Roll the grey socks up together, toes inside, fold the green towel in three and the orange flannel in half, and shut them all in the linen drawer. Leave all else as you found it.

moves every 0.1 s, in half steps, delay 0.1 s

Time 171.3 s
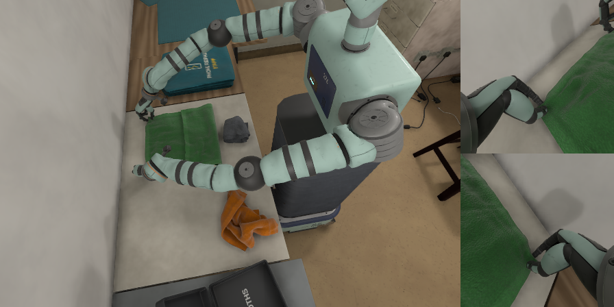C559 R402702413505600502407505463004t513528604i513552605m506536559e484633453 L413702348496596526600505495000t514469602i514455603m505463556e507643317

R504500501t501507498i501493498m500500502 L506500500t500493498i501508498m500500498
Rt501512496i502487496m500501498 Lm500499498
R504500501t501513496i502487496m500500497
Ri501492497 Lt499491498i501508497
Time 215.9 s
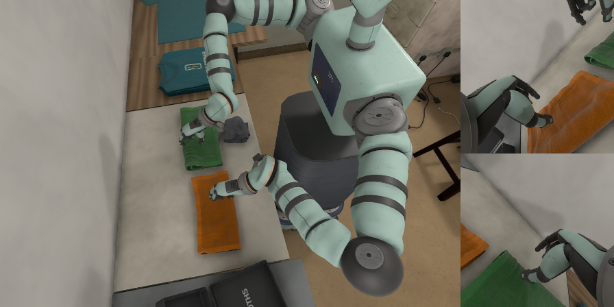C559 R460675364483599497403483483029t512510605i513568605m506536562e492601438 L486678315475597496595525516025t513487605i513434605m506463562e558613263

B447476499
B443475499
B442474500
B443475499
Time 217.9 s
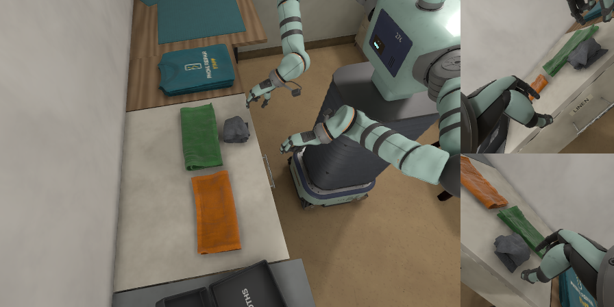C559 R515675402483599497403483484029t512510605i513568605m506536562e546601474 L541677353474597496595526515025t513487605i513434605m506463562e611613299

L515542508498500513500
L520560510497498518500
L521578512498498520500
L516588512497500522500t500496500i500503500e492588515
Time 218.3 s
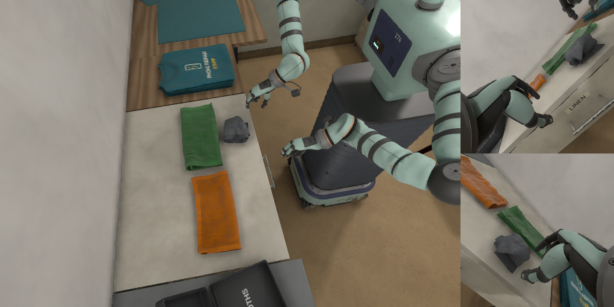C559 R515675402483599497403483484029t512510605i513568605m506536562e546601474 L543687354466594494593534515025t513487605i513434605m506463562e610623299

L507590508496500520500t500497499i500502500e490584522
L495586506497500518500t500492498i500507499m500500499e491578526
L484582503499500515500t500498500i500503500m499500500e490568528
L477578499498500513500t500496499i501504499e485562532
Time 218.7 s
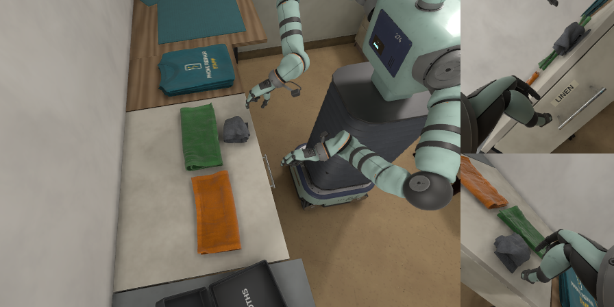C559 R515675402483599497403483484029t512510605i513568605m506536562e546601474 L543707355452588492586548514020t513483604i513437605m506463562e609641303

L472572496497500511500t500501501i500500501e483554533
L469566495499500509500e483546533
L472556496500500506500i499499500e485538532
L476546497e486530530
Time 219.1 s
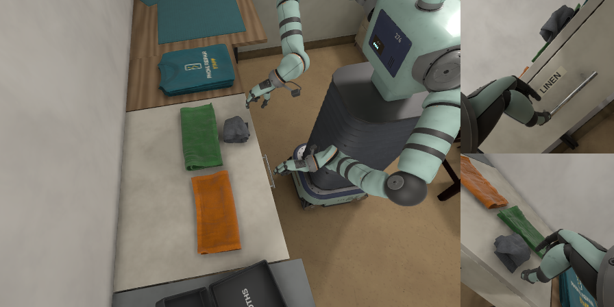C559 R515675402483599497403483484029t512510605i513568605m506536562e546601474 L537724354445583491582556514017t513481604i513439606m505463562e606654310

L479534498e486522523
L483522499498500501500e487516519
L489514499e490510514
L494508500
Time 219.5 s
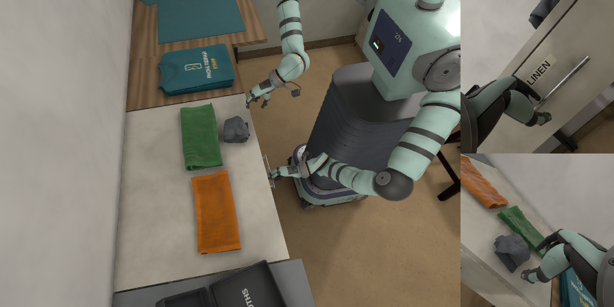C559 R515675402483599497403483484029t512510605i513568605m506536562e546601474 L532733354444582491581557513018t513482605i513439605m505463562e603659315

hold
L501498502
Lt500496500i500502501
L501496502t500494500i500504501
Lt500494500i500504500
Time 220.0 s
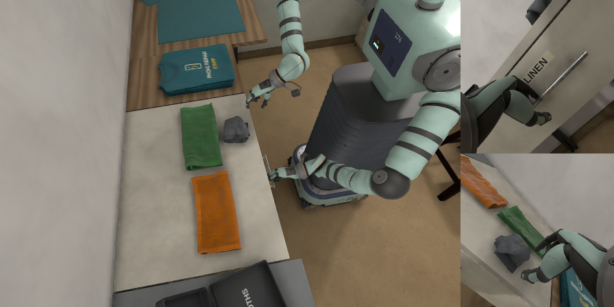C559 R515675402483599497403483484029t512510605i513568605m506536562e546601474 L531735353444582490581557513017t513481605i513439605m505463562e602660317

Lt499494500i500507500
Lt499495500i500507500
Lt499495500i500506500
Lt500495500i501507500
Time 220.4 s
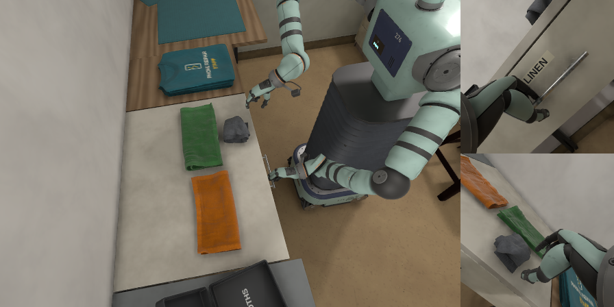C559 R515675402483599497403483484029t512510605i513568605m506536562e546601474 L531735353444582490581557513007t513474605i513446606m505463562e602660317

Lt500494500i501507500
Lt501494500i501507500
Lt500494500i500507499
Lt500498499i500505498
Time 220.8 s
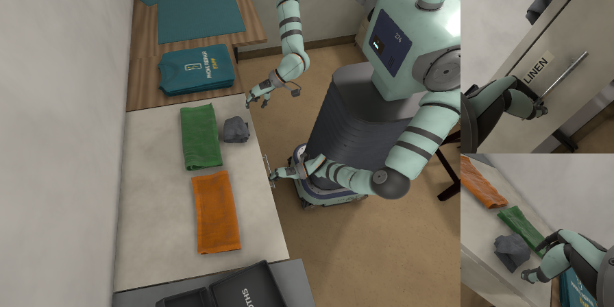C559 R515675402483599497403483484029t512510605i513568605m506536562e546601474 L531735353444582490581557513000t513468605i514452606m505463562e602660316

Lt500495497i501510496m501500499
Lt501491496i503514495m501500497
Lt502488495i503514494
Lt501487495i502512495m500500497
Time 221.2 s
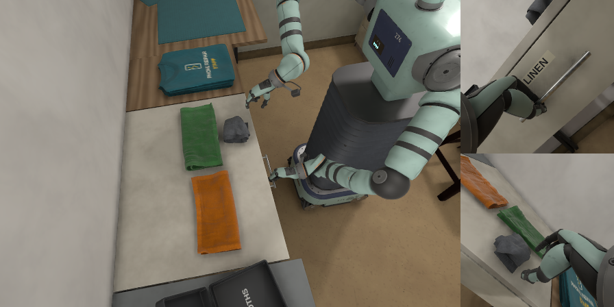C559 R515675402483599497403483484029t512510605i513568605m506536562e546601474 L530734353444582490581557513000t513466604i514456606m505463561e602659316

Lt501487495m500500497
Li500510495
Li502513494m500500497
hold
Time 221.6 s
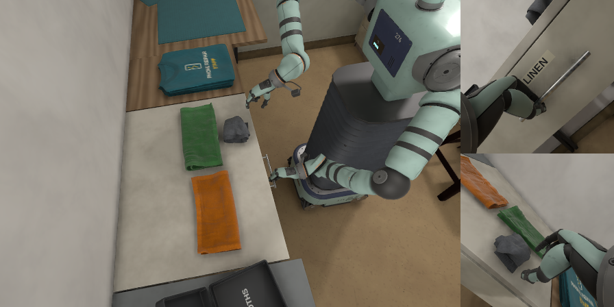C559 R515675402483599497403483484029t512510605i513568605m506536562e546601474 L531735353444582490581557513000t513465604i514457605m505463557e602660316

Lm500500497
hold
Lm500500498
Lt501488496m500499498
hold
